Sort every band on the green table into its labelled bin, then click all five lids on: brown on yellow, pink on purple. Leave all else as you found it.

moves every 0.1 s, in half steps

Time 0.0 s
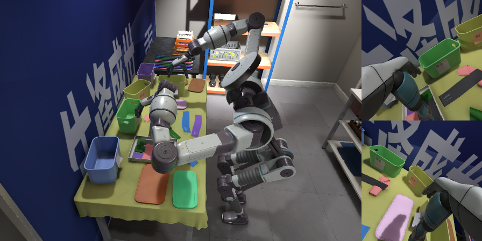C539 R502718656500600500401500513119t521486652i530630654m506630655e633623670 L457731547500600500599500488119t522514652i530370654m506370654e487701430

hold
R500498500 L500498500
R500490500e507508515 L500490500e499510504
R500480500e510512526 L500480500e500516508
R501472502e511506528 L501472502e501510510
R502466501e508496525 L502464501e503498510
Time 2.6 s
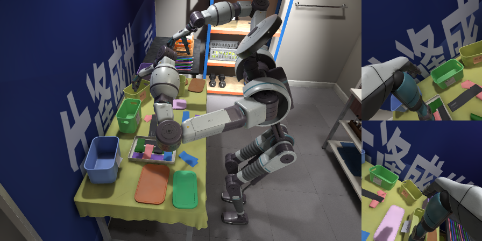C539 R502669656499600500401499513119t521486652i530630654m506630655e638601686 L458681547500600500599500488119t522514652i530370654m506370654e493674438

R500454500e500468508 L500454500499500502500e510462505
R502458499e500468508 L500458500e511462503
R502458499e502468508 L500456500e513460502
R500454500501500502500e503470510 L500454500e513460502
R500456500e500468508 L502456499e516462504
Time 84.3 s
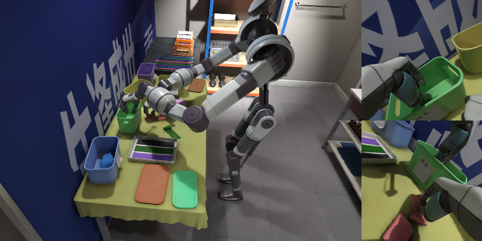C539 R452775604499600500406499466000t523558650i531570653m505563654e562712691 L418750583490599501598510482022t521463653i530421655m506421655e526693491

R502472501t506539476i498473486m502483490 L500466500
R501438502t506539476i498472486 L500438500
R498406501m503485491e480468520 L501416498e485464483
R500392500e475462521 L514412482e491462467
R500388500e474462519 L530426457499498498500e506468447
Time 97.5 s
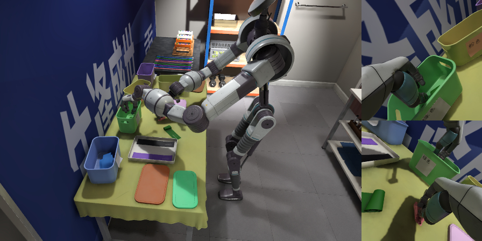C539 R471774601498600500401498486000t520551651i529571655m505569653e574719692 L418751583490599501589509455023t521464653i529421655m506420655e525690487

Ri499465482 L498496501
Rt508543476i499465482m502483492
hold
hold
Ri498464481
hold
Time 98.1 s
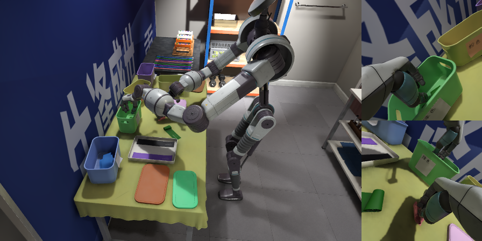C539 R471774601498600500401498486000t522551651i531570655m509569654e574719692 L418751583490599501589510455023t521464653i529421655m506420655e525689487

R506500500t507544475 L499486498
R506476498 L500464500
R504442499m498482491 L500434500
R500408500499500498500 L502412499
R500392500e469468515 L516410483500498500500
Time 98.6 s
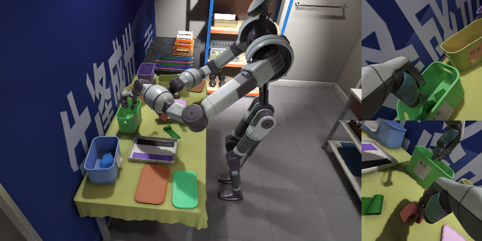C539 R471763601499600500401499486000t522551651i531569655m510569654e572717694 L418739583489599501589510455023t521464653i529421655m506420655e524686485

R502388499e464466514 L538428463499494498500
R500386500e464466512 L556470439499490496500e531484430
R499386502e463466508 L566508431501490496500
R490388509e461464508 L571538425500490494500
R482392519e459460511 L572554427500488494500
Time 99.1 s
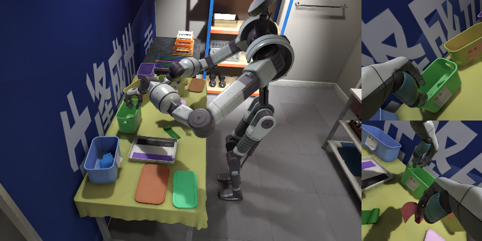C539 R471734602499600500401499486000t522551651i531569655m510569654e563709697 L432732569491600501592508461023t521463653i529421655m506420655e532683468

R471398532501502502500e465458516 L566556431500486494500
R462402543500502506500e472456520 L565560433500486494500
R456414551501502510500e480458524 L563562435498486494500
R450422559501504510500 L565564435498486494500
R443430565501504510500 L565564433500488494500
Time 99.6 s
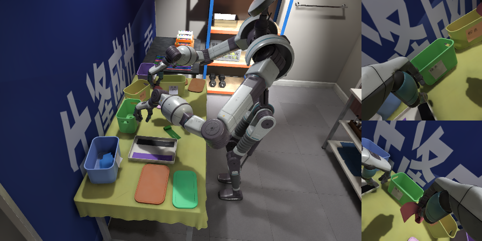C539 R461710613493600500401493488000t522551651i531569655m510569654e556698702 L449747552495600500596505473023t521463653i529421655m506420655e548686454

R441430565501502510500 L563564433500488494500
R441430567501502510500 L560562436500488494500
R441434567501504510500 L559558441501488496500
R440436570501504510500 L549548450499490496500
R438442570501504512500 L536536464499494498500
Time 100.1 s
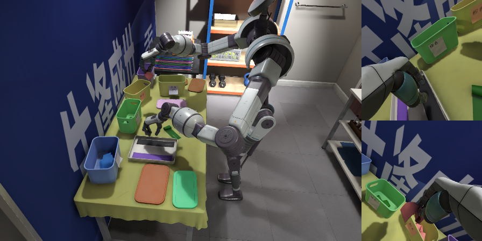C539 R445693630485599501402485491000t522551651i531569655m510569654e553689708 L464761536499600500599501483023t521463653i529421655m506420655e563687443

R433450574501502512500e494464522 L522520480499496498500
R431460576501502512500 L508510490
R430468579501504512500
R434478578501504510500
R443486565500502508500
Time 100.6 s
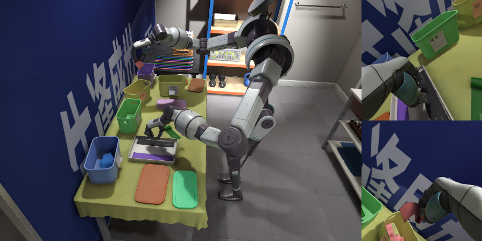C539 R428682649476597502403476493000t522551651i531569655m510569655e551681712 L467764533500600500599500485023t521463653i529421655m506420655e565687442

R459490546500502508500
R476496527502502506500
hold
hold
hold
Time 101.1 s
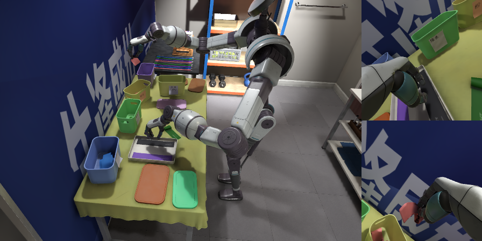C539 R421681656473596503404473494000t522551651i531569655m510569655e551680713 L467764533500600500599500485023t521463653i529421655m506420655e565687442

hold
hold
hold
L502502499
hold
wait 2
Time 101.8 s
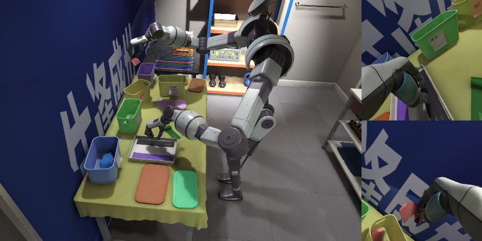C539 R422681656473596503404473494000t522551651i531569655m510569655e551680713 L467764533500600500599500485023t521463653i529421655m506420655e565687442

R500526500 L501520502e497502503
R500554500499500498500 L501540502
R498588501498500494500 L501554504
R498600501498500492500e517530495 L501548504
R500612500500500492500e519532493 L500534500500500500500
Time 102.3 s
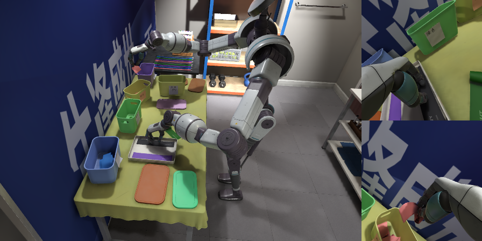C539 R421699656477597502403477494000t522551651i531569655m510569655e554685712 L467774534500600500599500485023t521463653i529421655m506420655e565690444

R501616502500500494500e518534491 L500520500t500499500i500503500m500502500
R502616499498500494500 L500510500t500496500i500506500m500505500
R500616500498500492500 Li500506500m500505500
R499618498500500492500 L502510499t500495500i500507500m500505500
R498618499500500492500 Lt500494500i500502499m500505500
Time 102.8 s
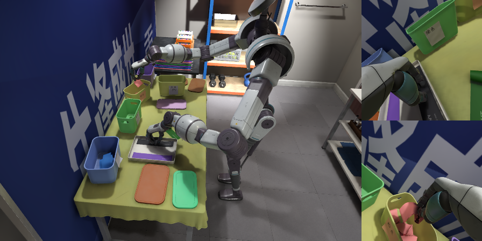C539 R422729656484599501401484494000t522551651i531569655m510569655e558694708 L466775534499600500599501485016t521461654i529424656m506426655e565691444

R500614500500500494500 Lt500495500m500505500
R501602502498500494500t507543476i497465482e506524482 Lt500493500m500505500
R499580498498500494500t504531484i498475488m497488493 Lt500498499m500506499
R498554499t501507497i498494496m496500498 Lm500506499
R499530498t500488501i500508499m497509500 Lm500507499
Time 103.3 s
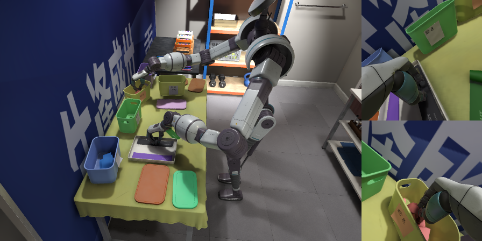C539 R422750656489599500401489494000t520550651i529570654m507569654e559700703 L467775534500600500599500485012t521460654i529425655m506431655e565691444

Rt501485502i502510499m498511500 Lt501488497i500506498m500504498
R498498501500500500500t502484502i501511501m499511501 Lt504468489i500518494m501509495
R498498501t501491502i500506501m499505501 Lt507451477i500528487m501515491
Rt500498500i500501500m500501500 Lt508450473i500527486m501517490
Rt500502500i500499500m500499500
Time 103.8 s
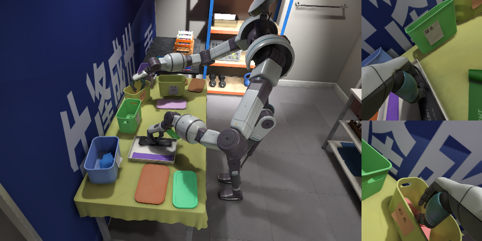C539 R422750656489599501401489494025t522535653i530580654m506580654e559701703 L467775534500600500599500485000t521450651i526432652m504437652e565691444

Li503526487m502513493
Lt507456475i502527487
Lt506455474i501528486
Li500529486m503511495
R498502501
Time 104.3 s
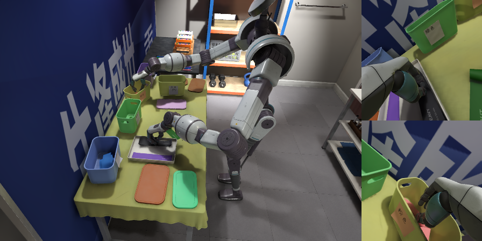C539 R422750656489599501401489494022t522537653i530580655m506580654e559701703 L467775534500600500599500485000t524450652i530432653m506441652e565691444

Lt505454474
Li499529485m501512492
Lm500513492
Lt505453473i499530485
hold
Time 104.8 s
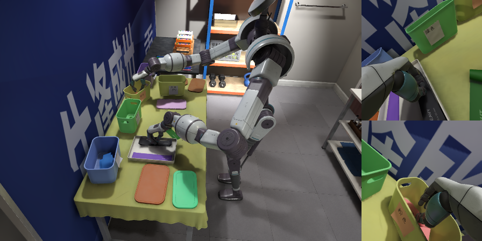C539 R422750656489599501401489494022t522537653i530580655m506580654e559701703 L467775534500600500599500485000t524449652i529431653m506440653e565691444

R498490499 L500496500
R498470499 L500474500i499531484m501514491
R498442501 L500442500
R501416504 L500410500
R503408520 L502392501t505453472e487452476
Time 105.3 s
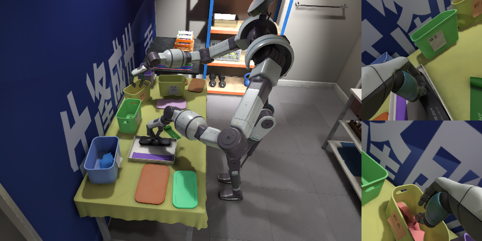C539 R422737656489599501401489494022t522537653i530580655m506580654e558698705 L467762534500600500599500485000t525449652i531431653m507440653e565687442

R507418548500502500500 L502384499
R509446578500504500500e517466547 L502384501
R510474599498506501500e528472550 L502384508
R509490610498506501500e533478547 L501386520
R511502611498506501500e536484542 L504394538499502498500
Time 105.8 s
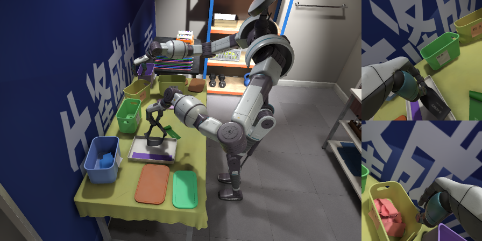C539 R424727678488599500401488498022t522537653i530580655m506580654e563690716 L467732536499600500599501485000t525449652i531431653m507440653e561676437

R511502611501506502500e536482540 L510408561498504501500
R511502611501506502500e533482539 L512424584499504504500
R511502611500506500500e530482535 L516442597499504504500
R510504609498506501500e529482532 L516458606499504504500
R509498610499506502500 L515462610500504506500
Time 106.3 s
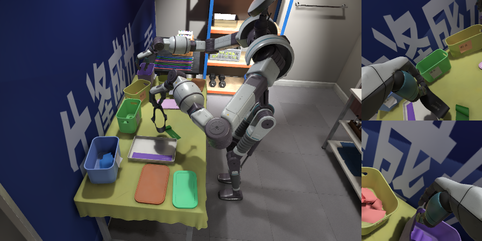C539 R427727707487599501401487504022t522537653i530580655m506580654e571686725 L470716559496600500598504482000t525449652i531431653m507440653e548679448

R511500611501506502500 L515468612499504504500
R512504607501506502500 L517470611499504504500
R511502605501506502500 L517468611500504506500e435520590
R509498589501506502500 L517468611500504506500e435514592
R507500566500504500500 L517468609499504504500e439512597
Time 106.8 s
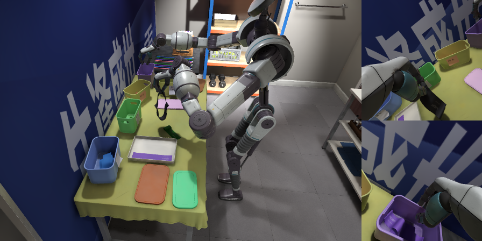C539 R429727732486599501401486509022t522537653i530580655m506580654e576681731 L474708588491600500597509478000t525449652i531431653m507440653e532685470

R505500540500502500500 L517468609499504504500e444510602
R501500518 L517466609500504506500e449504605
L517468609500504506500e454502606
L517468609500504506500e456498607
R500500500 L517468611500504506500e460494608
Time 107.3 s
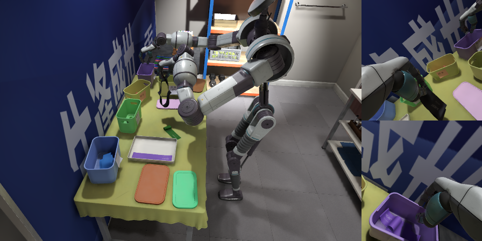C539 R429727736486599501401486509022t522537653i530580655m506580654e577680731 L478699616486599500596514475000t525449652i531431653m507441653e519686497

L517468611500504506500e465490609
L517468611502504506500e469488608
L517468609502504506500e475484606
L517468609502504506500e479482607
L517466609500506506500e483476608
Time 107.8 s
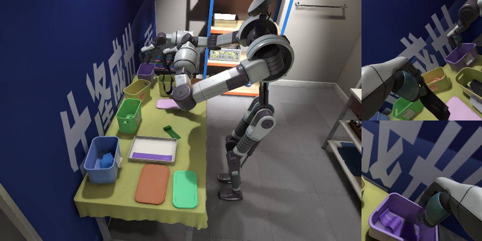C539 R429727736486599501401486509022t522537653i530580655m506580654e577680732 L482690644481598501594519472000t525449652i531431653m507441653e511682526

L519472611500506506500e489478606
L517470611502504508500e495474605
L517472611502504506500e499472604
L517476611502504506500e495456597
L517480611502504506500e485422585
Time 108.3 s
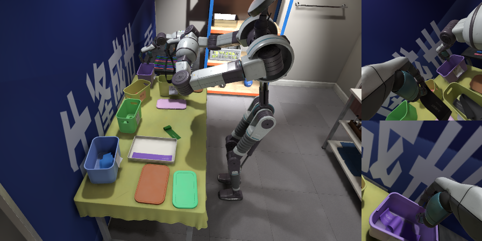C539 R430728736486599501401486509022t522537653i530580655m506580654e577681732 L487684673476597501592523469000t525449652i531431654m507441653e510675553

L516480607502504508500e479390576
L514484591e482386565
L512492567503502503500e490412548
L505496542502502501500e495444528
L501496518e499472511
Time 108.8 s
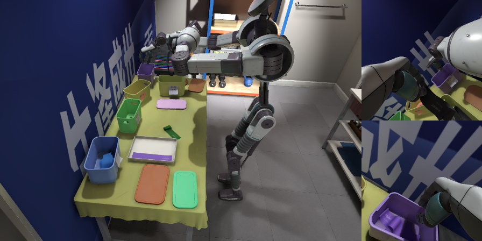C539 R429727736486599501401486509022t522537653i530580655m506580654e577680732 L489681692472596502591527467000t525449652i531431654m507441653e507651569

hold
hold
hold
hold
hold
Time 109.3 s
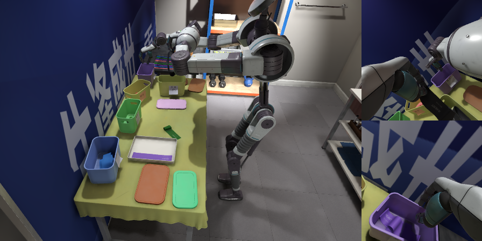C539 R429727736486599501401486509022t522537653i530580655m506580654e577680731 L489681692473596503591527467000t525449652i531431654m507441653e506650569

R502500501
hold
hold
hold
hold
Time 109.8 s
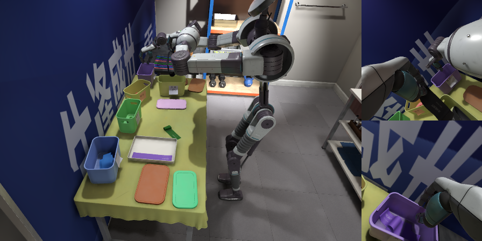C539 R430727736486599501401486509022t522537653i530580655m506580654e577680732 L489681692473596503591527467000t525449652i531431654m507441653e506650569

hold
L500524500499500498500e495482495
L500552500499500496500e494486493
L498582499498500494500e500516492
L499602498500500492500e506548492
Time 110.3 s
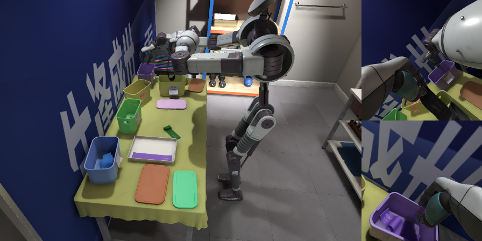C539 R430727736486599501401486509022t522537653i530580655m506580654e577680732 L490693692476597502591524467000t525449652i531431654m507441653e506650568

L498612499500500492500e512566493
L500614500500500492500e519580493
R500498500 L500616500500500492500e521576494
L500618500500500492500e521566494
L500614500500500494500e522556496
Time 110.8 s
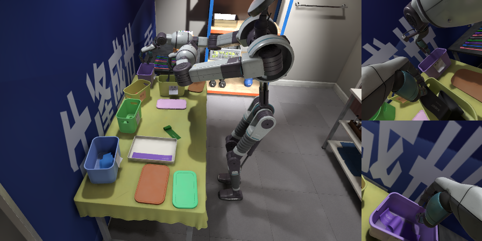C539 R430727736486599501401486509022t522537653i530580655m506580654e577681732 L490723692483599501593517467000t525449652i531431654m507441653e510667567

L500614500500500492500e528568497
L500612500500500492500
L500606500500500492500t504454473i498531484m501513492e534574497
L500580500501500496500t502466482i498522490m500505495e528556497
L501558498501500496500t499492496i499504498m500490500
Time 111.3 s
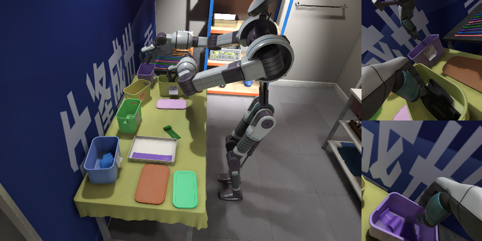C539 R430727736486599501401486509022t522537653i530580655m506580654e577681732 L490748692489599501594511467000t522449652i527431653m506442652e518684567

L500526500t498512501i501491501m500481502
L500510500t499516501i503490501m500478503
Lt497519502i503490501m500480503
Lt498510501i501494501m500491501
Lt500502500i500499500m500499500
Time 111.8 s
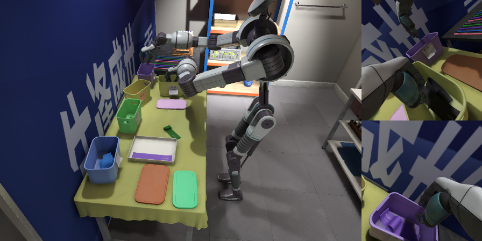C539 R430727736486599501401486509022t522537653i530580655m506580654e577680732 L490750692490599501594510467028t521466653i530419655m506417654e519686566

Lt500498500m500503500
Lm500503500
Li500501500
Lm500501500
L500494500
L500474500
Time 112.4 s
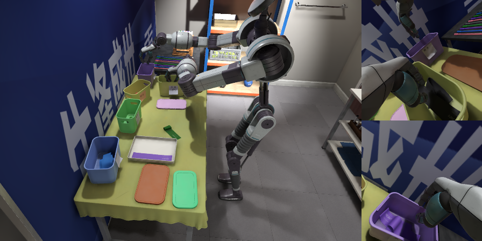C539 R430727736486599501401486509022t522537653i530580655m506580654e577681732 L490750692490599501594510467023t521464653i530421654m506421654e519686566

L499448498
L499420496e480464493
R500500494 L500406485e473456484
R503500472 L496412455e468462459
R508504446 L494438423500498500500e470478427
